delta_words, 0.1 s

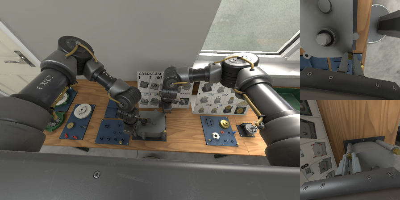R 93 633 337, 0 100 0, 6 0 -100, 12. L -93 632 216, 0 100 -1, -28 -1 -96, 12. Base. Head 3 56. Camera 750, 0 83 56, 100 0 0

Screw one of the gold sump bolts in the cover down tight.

R near 1 tipnear 1 cw 21 close 12 L left 1 cw 20 close 12 B500500500 E500500
